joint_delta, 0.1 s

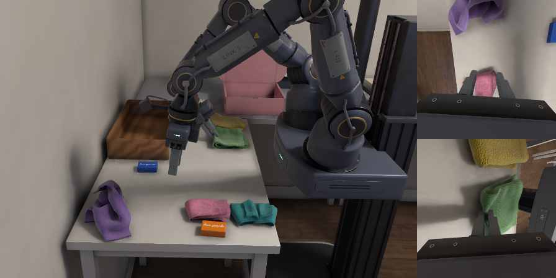R joints -21 59 -27 91 6 72 92, 381 -154 797, -59 1 -81, -81 1 59, 7. L joints -1 26 -10 99 -20 46 -2, 494 286 912, 14 0 -99, -10 -99 -1, 40. Torso joints 480. Base. Camera 440 1113 1371, -3 -91 -42, -100 2 3

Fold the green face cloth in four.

R499499500502500495500515
